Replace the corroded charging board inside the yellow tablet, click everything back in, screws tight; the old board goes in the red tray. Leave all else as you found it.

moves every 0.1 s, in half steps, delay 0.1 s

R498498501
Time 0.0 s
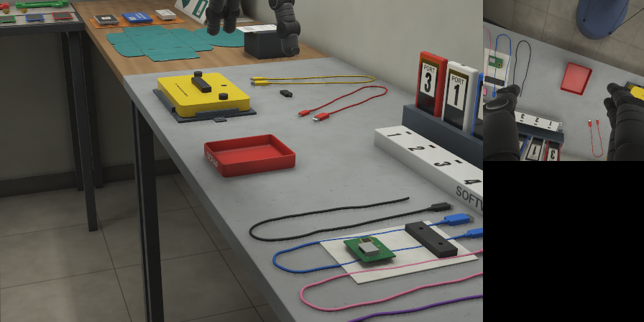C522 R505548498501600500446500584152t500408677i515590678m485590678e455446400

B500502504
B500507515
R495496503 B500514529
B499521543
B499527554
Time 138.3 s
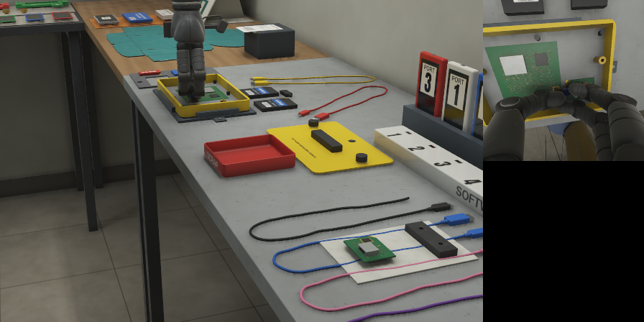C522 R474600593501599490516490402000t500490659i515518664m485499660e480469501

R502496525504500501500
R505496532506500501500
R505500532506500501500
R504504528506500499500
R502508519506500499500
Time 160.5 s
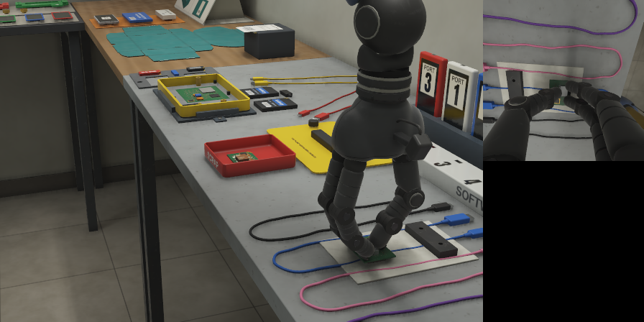C522 R539598431499600499405498468004t500486676i515512678m485511678e436469423

R498490501
R498488501t500505498i500496498m500496498
R498486501i500496499m500496499
R498488501t500504499i500496499m500496499
Rt500505498i500495498m500495498
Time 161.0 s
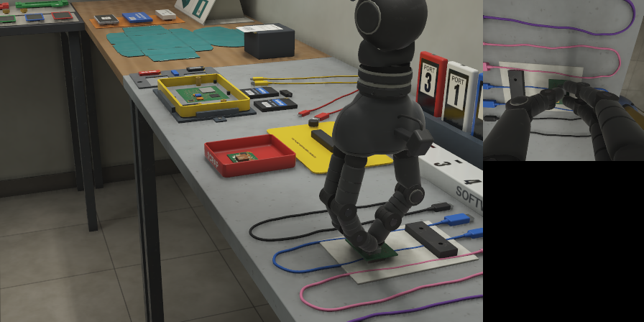C522 R540597431499600499405498468000t500489675i515509677m485509677e436467423

Rt500506498
R500496502t500507497i500495498m500495498
Rt500508497i500494498m500494498
Rt500509496m500494497
Ri500493497m500493497
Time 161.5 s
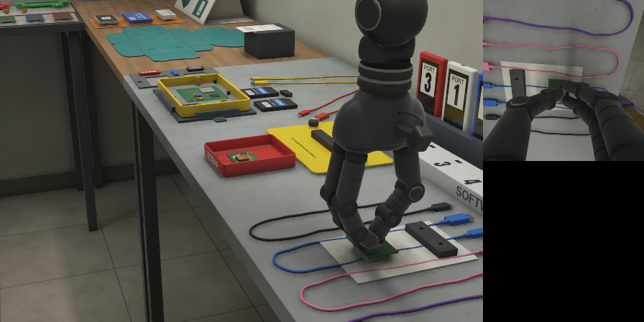C522 R540596431499600499405498468000t500489676i515508677m485508677e435467424

R498488500t500510495
R498474500i500492496m500492496
R497452505t500512494i500491496
R493432513
R482434539t500513494i500490496m500490496
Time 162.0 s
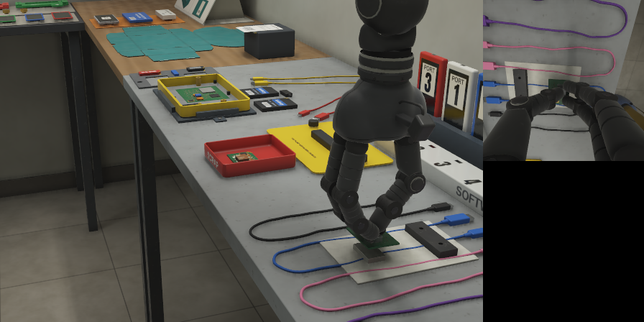C522 R539591431499600499405499468000t500489676i515508677m485508677e434464425

R467458576
R454484606t500514493i500489495m500489495e493498496
R447494619
R446498623t500516492i500488494m500488494
R443498624i500487494
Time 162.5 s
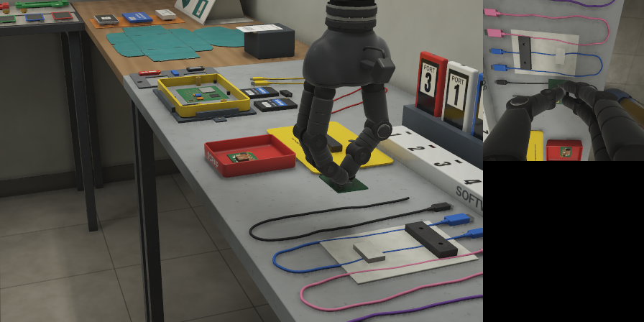C522 R532582448499600499405499468000t500489676i515508677m485508677e428459426

R446498623t500517491m500487494
R446498623t500518490i500486493m500486493
R446500623t500519490
R446500621i500485493m500485493
R446498621t500520489i500485492m500485492
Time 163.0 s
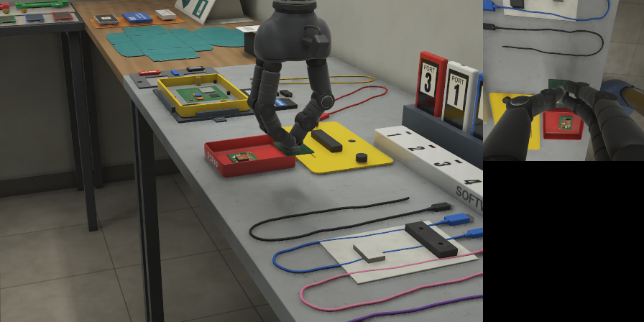C522 R517582483499600499405499468000t500489676i515508677m485508677e429458427

R445498625
R445498625
R446498623
R446498621
R446498621
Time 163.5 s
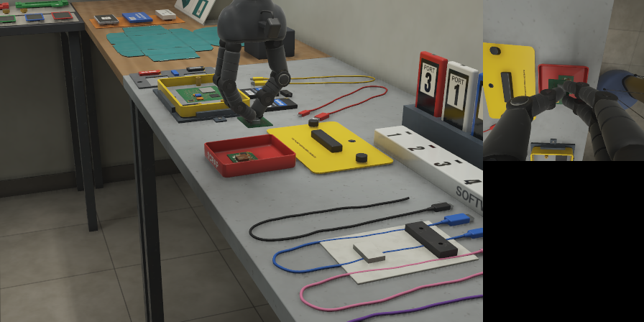C522 R503582515499600499405499468000t500489676i515508677m485508677e439460433

R446500623
R444498622
R447498617501502502500
R448498613
R451498610
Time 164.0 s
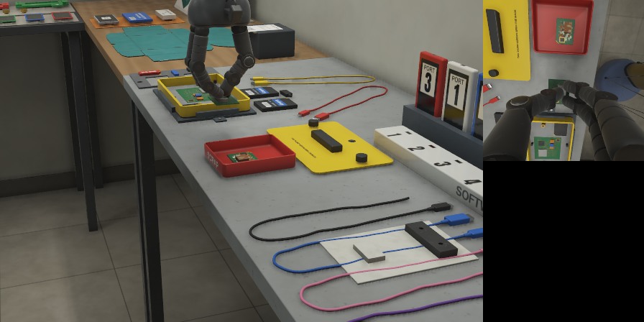C522 R490582546499600499405499468000t500489676i515508677m485508677e455463449

R452498606
R456498598
R460500591e528490579
R465510576
R475528554
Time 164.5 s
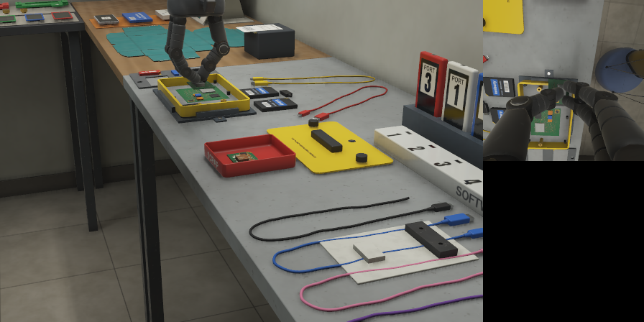C522 R478582573499600498405498469000t500489676i515508677m485508677e466461471

R484544531
R493548513
R498540501
R498528500i500485493
R498516500t500514493i500489495m500489495
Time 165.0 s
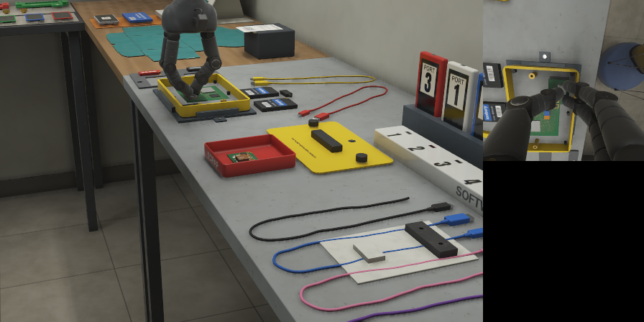C522 R475593581498600499405498468000t500489676i515508677m485508677e472463481

R496506499t500513493i500490495m500490495
hold
R498498500
hold
hold
hold
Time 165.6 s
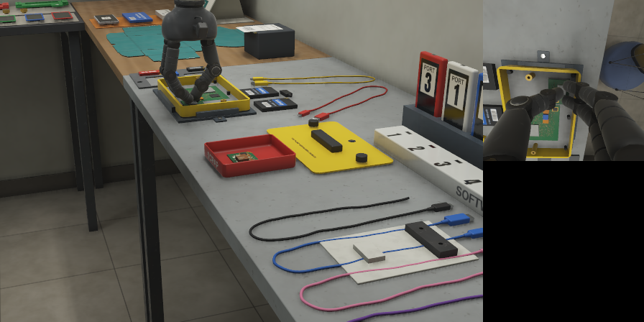C522 R475595581498600500405498468000t500489675i515508677m485508677e473465481

hold
hold
R497496497
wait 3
R498502500
R498506501
